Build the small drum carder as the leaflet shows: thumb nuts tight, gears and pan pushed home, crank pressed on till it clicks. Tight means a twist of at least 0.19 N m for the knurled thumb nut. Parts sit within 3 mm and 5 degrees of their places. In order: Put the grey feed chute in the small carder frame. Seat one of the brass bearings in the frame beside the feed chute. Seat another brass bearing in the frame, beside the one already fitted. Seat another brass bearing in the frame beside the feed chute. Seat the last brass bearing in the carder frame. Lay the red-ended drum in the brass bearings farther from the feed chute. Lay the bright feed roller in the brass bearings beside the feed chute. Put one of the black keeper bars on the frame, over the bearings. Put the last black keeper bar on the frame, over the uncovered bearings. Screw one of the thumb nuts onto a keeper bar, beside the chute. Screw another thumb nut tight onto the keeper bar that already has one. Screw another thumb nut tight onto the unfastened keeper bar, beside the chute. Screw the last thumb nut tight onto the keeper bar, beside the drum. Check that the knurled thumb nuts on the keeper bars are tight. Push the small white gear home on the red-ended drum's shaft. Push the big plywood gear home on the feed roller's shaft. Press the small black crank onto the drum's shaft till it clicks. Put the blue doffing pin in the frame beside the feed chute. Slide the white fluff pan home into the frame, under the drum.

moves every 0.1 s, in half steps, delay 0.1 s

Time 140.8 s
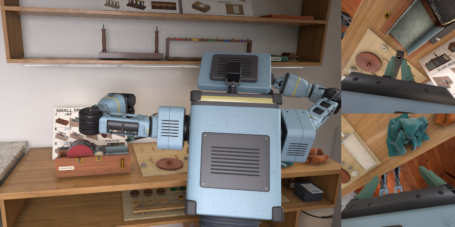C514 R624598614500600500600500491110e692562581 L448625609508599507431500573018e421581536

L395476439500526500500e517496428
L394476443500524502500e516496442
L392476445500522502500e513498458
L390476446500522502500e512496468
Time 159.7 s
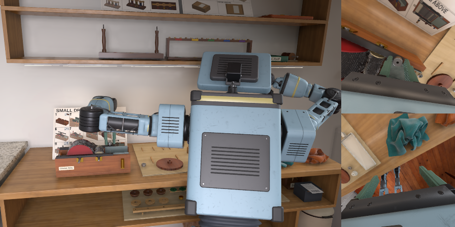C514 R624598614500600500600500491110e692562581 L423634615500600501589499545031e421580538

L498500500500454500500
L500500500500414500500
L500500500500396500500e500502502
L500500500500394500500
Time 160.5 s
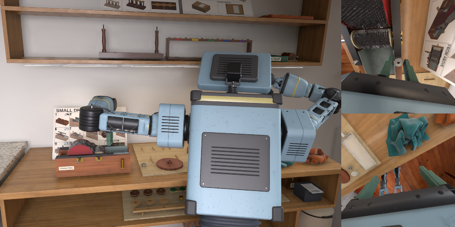C514 R624598614500600500600500491110e692562581 L422634615500600501505499600031e421579538

L500500500498394500500
L500500500500392498500
L500500500500392498500
L500500500500394500500e500502502
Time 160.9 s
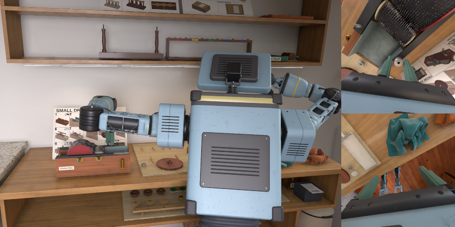C514 R624598614500600500600500491110e692562581 L422634615500600501424500565031e421579538

L500500500500392500500
L500500500500392498500
L500500500500394498500
L500500500500394500500e500504502
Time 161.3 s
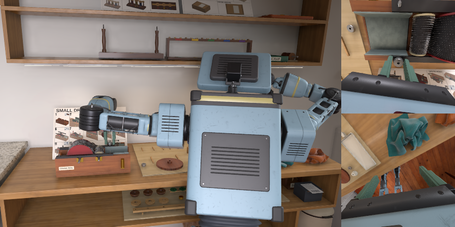C514 R624598614500600500600500491110e692562581 L422634615501600501401501489031e421578538

L500500500498394500500
L500500500500394498500
L500500500500392498500
L500500500500392498500
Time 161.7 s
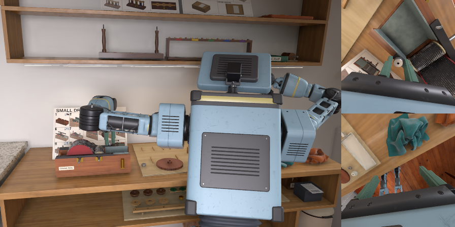C514 R624598614500600500600500491110e692562581 L422634615500600501439501421031e421578538

L500500500500392500500e500502502
L500500500500394500500
L500500502500392498500
L500500500500394498500
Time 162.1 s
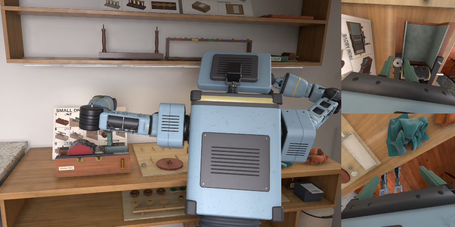C514 R624598614500600501600500491110e692562581 L422634615500600502517502401031e421578538

L500500500500394500500
L500500500500400500500e500502502
L500500500500438500500
L500500500500478500500
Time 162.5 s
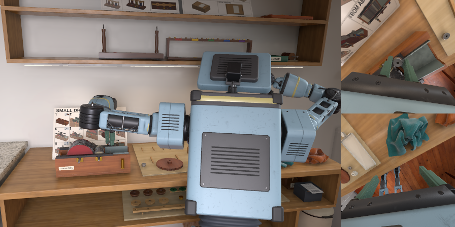C514 R624598614500600500600500491110e692562581 L422634615500600502582501443031e421577538

hold
L500500500500500500489
hold
hold
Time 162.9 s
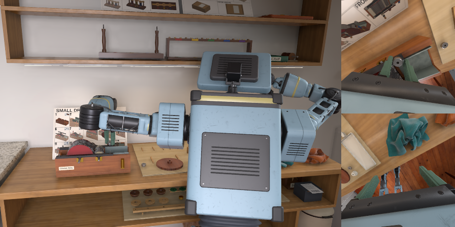C514 R624598614500600500600500491110e692562581 L422634615500600502587501451025e421577538

hold
L502500500500508500495
L502500500500544500500
L502500500500582500500
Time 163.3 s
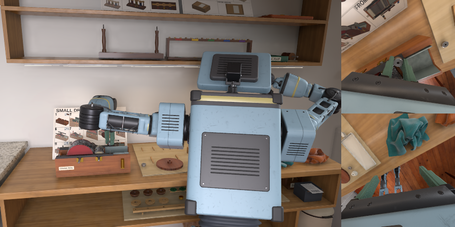C514 R624598614500600500600500491110e692562581 L422634615500600502584501446024e421577538

L502500500500598500500
L502500500500602500500e500504502
L502500500500602500500
L502500500500602500500
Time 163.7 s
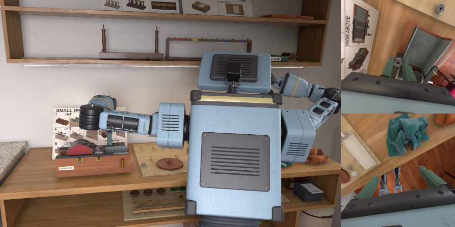C514 R624598614500600500600500491110e692562581 L422634615500600502526501403024e421577538

L502500500500602500500e500504502
L502500500500604500500
L502500500500602500500
L502500500500602500500
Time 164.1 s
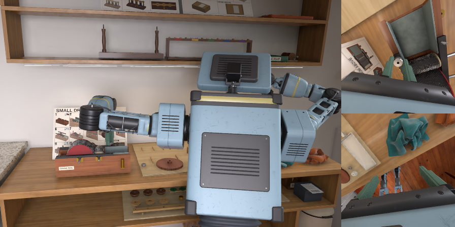C514 R624598614500600500600500491110e692562581 L422634615501600501451501413024e421578538

L502500500500602500500e499506496
L502500500502604500500
L502500500500604502500
L502500500500602502500
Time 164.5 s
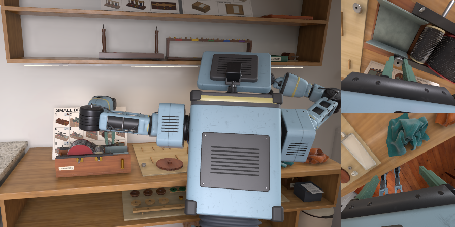C514 R624598614500600500600500491110e692562581 L422634615501600501404501471024e421579538

L502500500500602500500e500504502
L502500500500604500500
L502500500500604500500
L502500500500602500500
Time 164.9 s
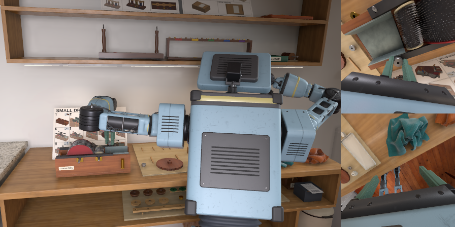C514 R624598614500600500600500491110e692562581 L422634615500600501412500547024e421579538

L502500500500602500500e500504500
L502500500502602500500
L502500500502602500500
L502500500500602500500
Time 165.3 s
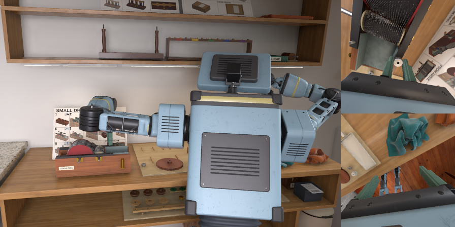C514 R624598614500600500600500491110e692562581 L422634615500600501469499595024e421579538

L502500500500602500500e498508498
L502500500500602500500
L502500500500604500500
L502500500502602500500
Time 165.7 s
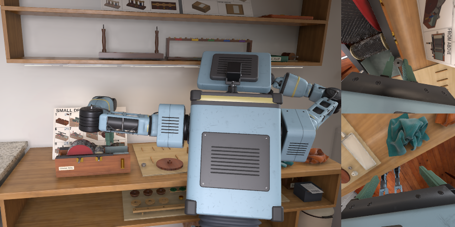C514 R624598614500600500600500491110e692562581 L422634615500600501544499590024e421580538

L502500500502600500500
L502500500500594502500
L502500500500560500500
L502500500500522500500
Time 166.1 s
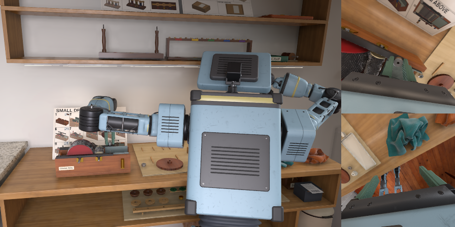C514 R624598614500600500600500491110e692562581 L422634615500600501589500545024e421579538

hold
hold
L502500500500500500514
L502500500500500500506
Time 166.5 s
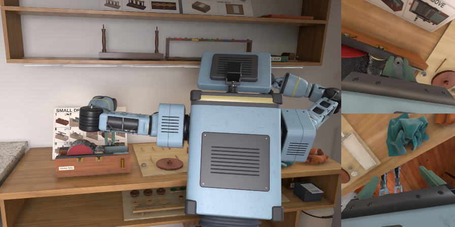C514 R624598614500600500600500491110e692562581 L422634615500600501593500536024e421579538

hold
hold
L498500500500474498500e500504500
L498498500500432498500
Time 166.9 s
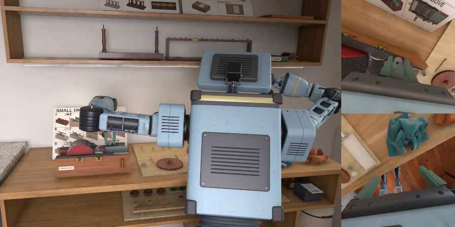C514 R624598614500600500600500491110e692562580 L422634615500600501593500538030e421579538

L500498500500402500500
L500500500500392500500e500500500
L500502500502394500500
L500500500502394498500
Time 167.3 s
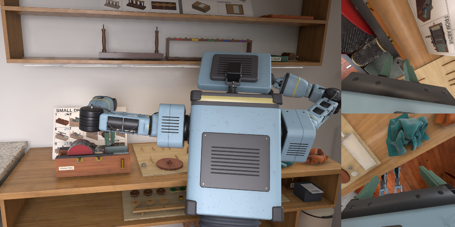C514 R624598614500600500600500491110e692562581 L422634615500600501544499590030e421579538

L500500500500392498500e500500502
L500500500500392498500
L500500500500394500500
L500500498500392500500
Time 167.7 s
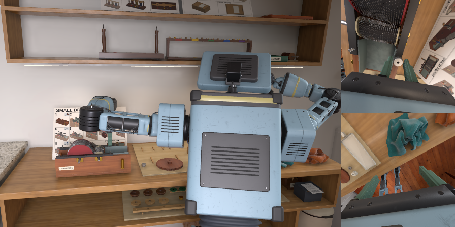C514 R624598614500600500600500491110e692562581 L422634615500600502466498594030e421579538

L500500500500392498500e500504502
L500500500500394498500
L500500500500394498500
L500500500500392498500
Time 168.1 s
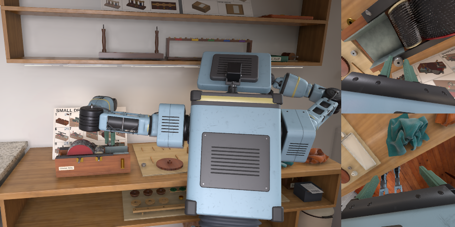C514 R624598614500600500600500491110e692562581 L422634615499600502408499540030e421579538

L500500500500392500500
L500500500500394500500e500504502
L500500500500392498500
L500500500500392498500
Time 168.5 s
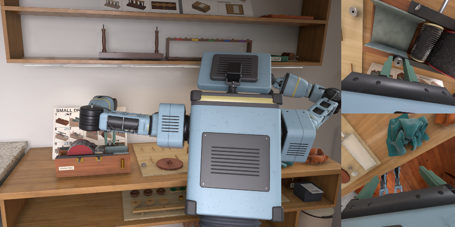C514 R624598614500600500600500491110e692562581 L422634615499600501405499469030e421579538

L500500500500392500500
L500500500500392500500
L500500500502394498500e500500500
L500500500502394498500
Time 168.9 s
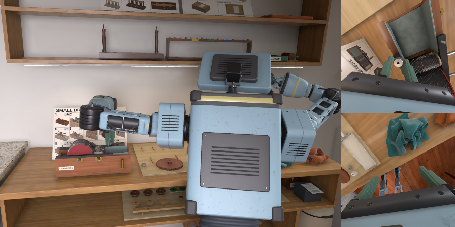C514 R624598614500600501600500491110e692562581 L422634615499600501457500410030e421578538

L500500500500392500500
L500500500500392500500e500502500
L500500500500392498500
L500500500500392498500
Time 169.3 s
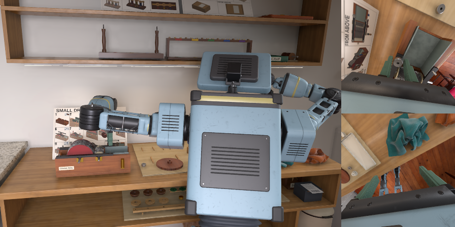C514 R624598614500600500600500491110e692562581 L422634615500600501545501411030e421578538

L500500500500418500500
L500500500500462500500
hold
L500500500
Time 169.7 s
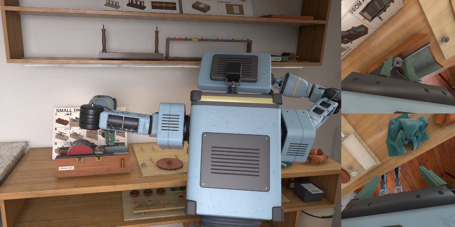C514 R624598614500600501600500491110e692562581 L422634615500600501581500442030e421577538

L500500500500500500489
hold
hold
hold
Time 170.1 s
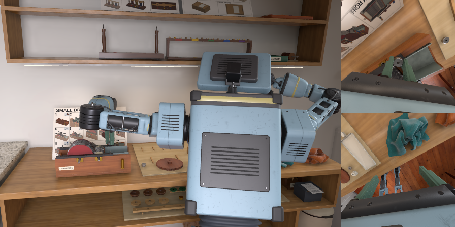C514 R624598614500600500600500491110e692562581 L422634615500600501582500442025e421577538

L502500500500524500500
L502500500500564500500
L502500500500592500500e499508496
L500500500500600500500
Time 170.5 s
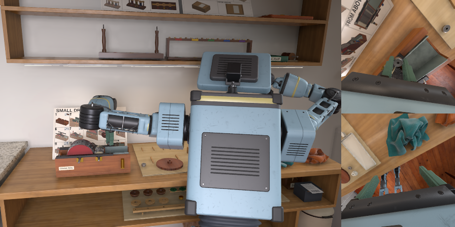C514 R624598614500600500600500491110e692562581 L422634615500600501560501420024e421577538

L500500500500602502500
L500500500500602502500
L502500500500604500500
L502500500500602500500e500504500
